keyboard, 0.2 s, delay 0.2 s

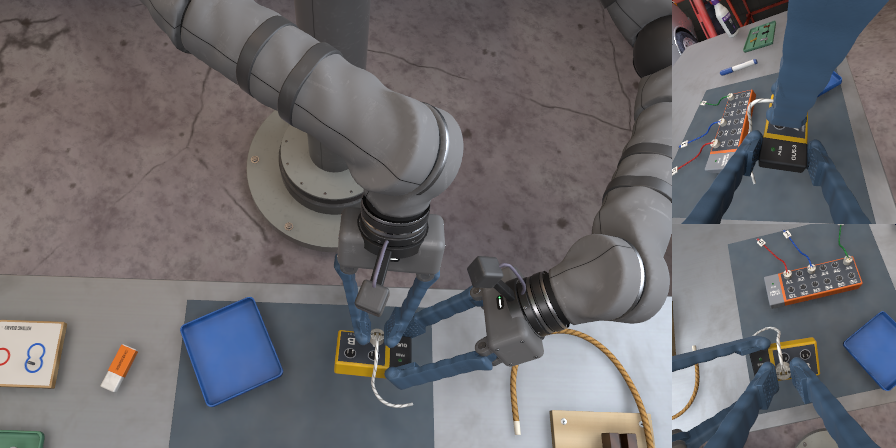R 44 678 132, -4 89 -45, -100 0 10, 15. L 76 724 112, -79 58 -20, 9 44 89, 48. Camera 843, 0 93 36, 100 0 0

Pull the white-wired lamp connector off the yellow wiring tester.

R> a28 f2 w6 i4 e1 l1 x14 L> d4 f14 s4 i4 q2 x10
